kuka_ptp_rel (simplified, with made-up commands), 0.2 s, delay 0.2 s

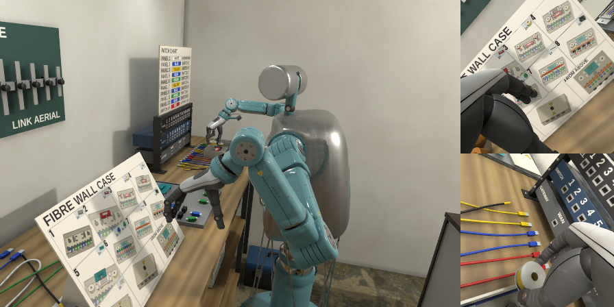R joints 105 85 -93 90 115 -61 -44, 500 -458 96, 1 0 -100, 73 68 1, 21, tips 14 22 124, 14 72 125, 6 45 62. L joints -25 55 92 120 90 -107 -5, 271 541 199, 0 0 -100, -100 0 0, 96, tips 15 12 123, 21 -106 124, 4 -106 125. Torso joints 212. Base. Camera 78 1179 574, 18 -94 -30, -97 -22 8

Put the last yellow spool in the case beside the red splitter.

R: PTP_REL {A1 -1.92, A2 -0.48, A3 -0.50, A4 -1.27, A5 1.02, A6 1.68, A7 -1.56}
R: GRIP(5.7)
